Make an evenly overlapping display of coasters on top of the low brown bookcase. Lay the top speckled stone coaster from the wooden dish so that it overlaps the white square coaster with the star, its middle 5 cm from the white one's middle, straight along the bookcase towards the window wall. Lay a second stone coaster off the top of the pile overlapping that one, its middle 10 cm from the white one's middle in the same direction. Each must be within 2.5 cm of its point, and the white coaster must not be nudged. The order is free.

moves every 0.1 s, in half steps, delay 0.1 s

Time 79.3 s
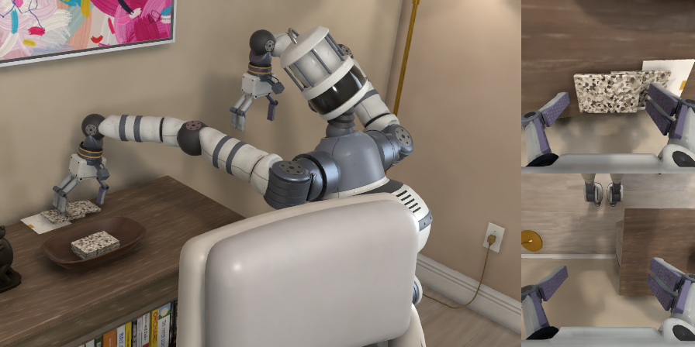C525 R512664688500600500432500427120e568622723 L399722656483598492433482428120e475662647

L500498500
L500486498
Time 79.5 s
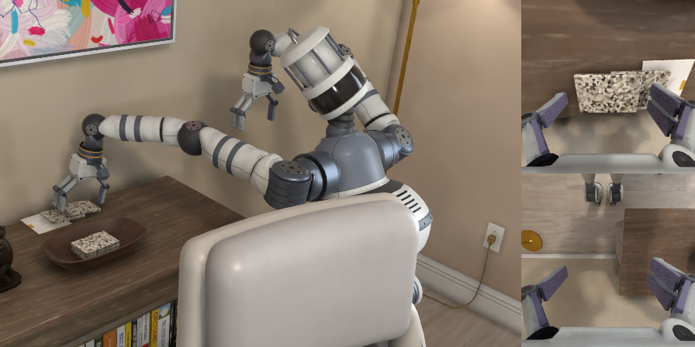C525 R512664688500600500432500427120e568622723 L399722656483598492433482428120e475662647

L500470496
L501446490
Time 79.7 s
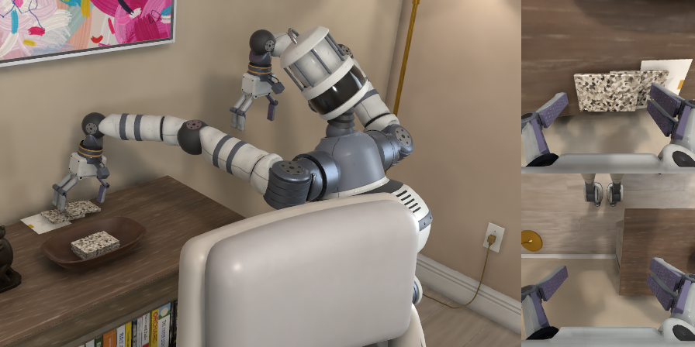C525 R512664688500600500432500427120e568622723 L399720655483598492433482428120e475661647

L501426484
L502416474
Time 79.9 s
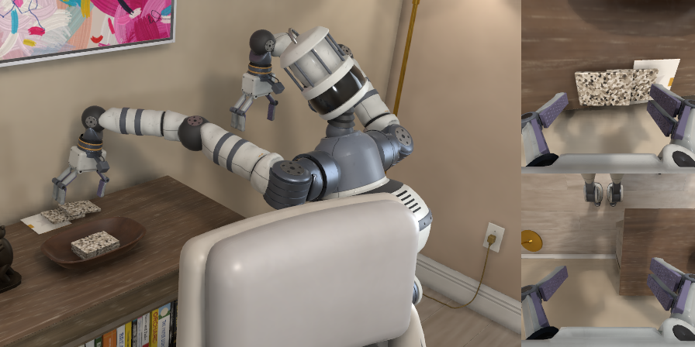C525 R512664688500600500432500427120e568622723 L399714654482598492433482428120e475658647

L505420468498500500500
L505440472e501474494
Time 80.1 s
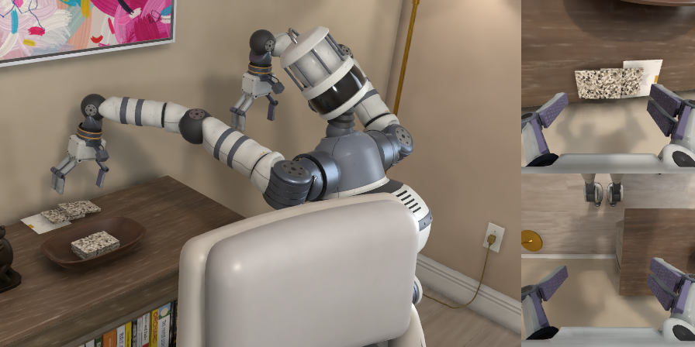C525 R512664688500600500432500427120e568622723 L399705651482598492433482428120e476653646

L502462482
L499484492
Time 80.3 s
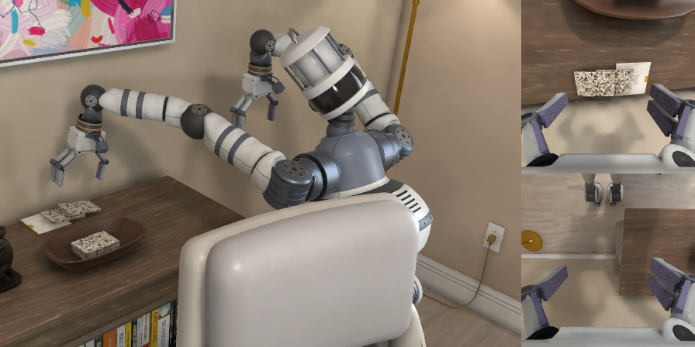C525 R512664688500600500432500427120e568622723 L399699649482598492433482428120e476650646

L500496496
hold
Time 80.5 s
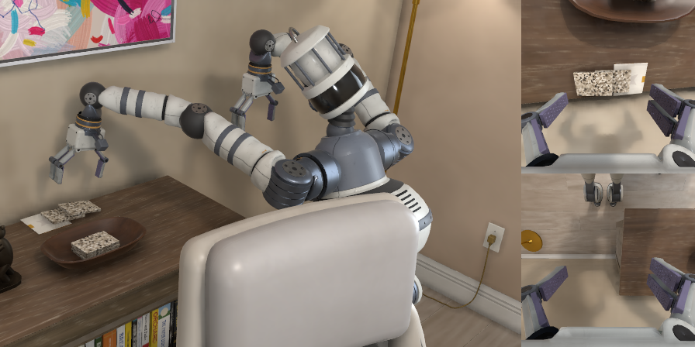C525 R512664688500600500432500427120e568622723 L399698648482598492433482428120e476649645

hold
hold
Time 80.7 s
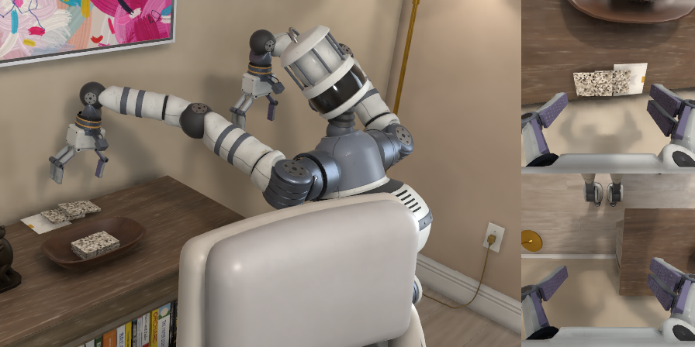C525 R512664688500600500432500427120e568622723 L399698648482598492433482428120e476649645

hold
hold
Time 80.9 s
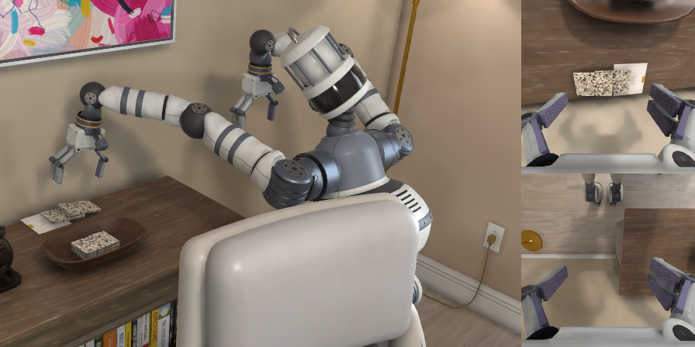C525 R512664688500600500432500427120e568622723 L399698648482598491433482428120e476649645

hold
hold
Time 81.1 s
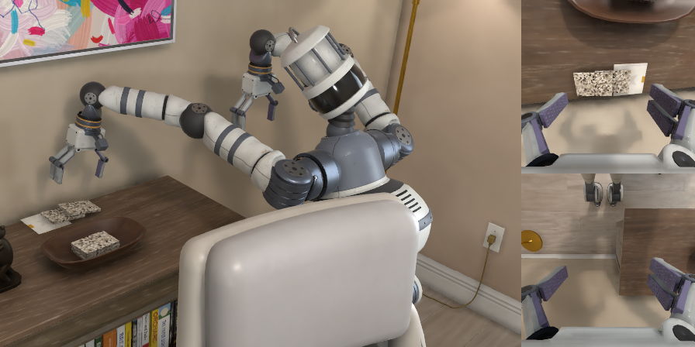C525 R512664688500600500432500427120e568622723 L399698648482598491433482428120e476649645

hold
hold
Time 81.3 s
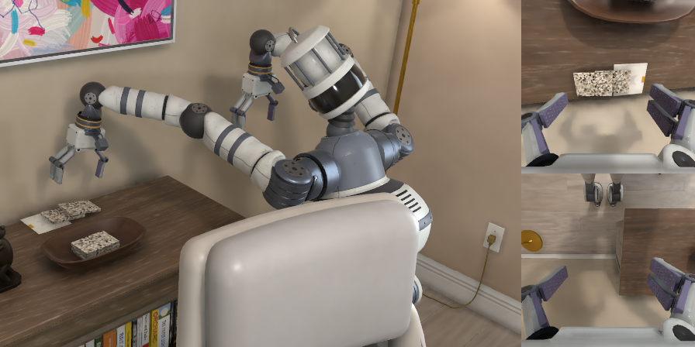C525 R512664688500600500432500427120e568622723 L399698648482598491433482428120e476649645

done
